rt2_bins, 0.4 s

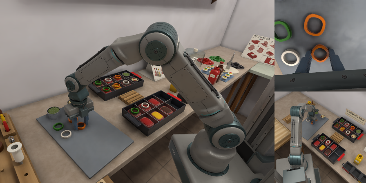R 579 -210 26, 0 1 -100, -81 -59 0, 40. Base. Camera 473 369 578, -19 -83 -53, -98 15 12

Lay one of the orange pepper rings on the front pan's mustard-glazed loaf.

0 104 125 170 128 128 128 168 128 128 128
